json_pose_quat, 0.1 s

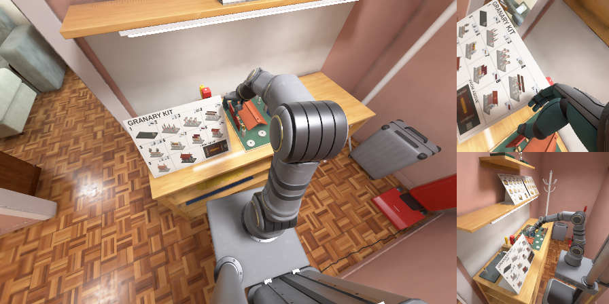R 498 -3 242, 3 0 -100, 86 50 2, 35, tips 12 15 105, 18 63 105, 4 63 105. Base. Head -15 58. Camera 6 139 716, 51 -14 -85, -26 -97 0
{"arm": {"position": [0.498, -0.003, 0.242], "rotation": [0.012, 0.498, 0.867, 0.007], "gripper": 0.035, "thumb": [0.012, 0.015, 0.105], "index": [0.018, 0.063, 0.105], "middle": [0.004, 0.063, 0.105]}, "base": [0.000, 0.000, 0.000], "head": [-0.261, 1.011]}

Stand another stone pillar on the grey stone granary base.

{"arm": {"position": [0.498, -0.003, 0.241], "rotation": [0.012, 0.498, 0.867, 0.006], "thumb": [0.013, 0.015, 0.105]}, "base": [0.022, -0.044, 0.054]}
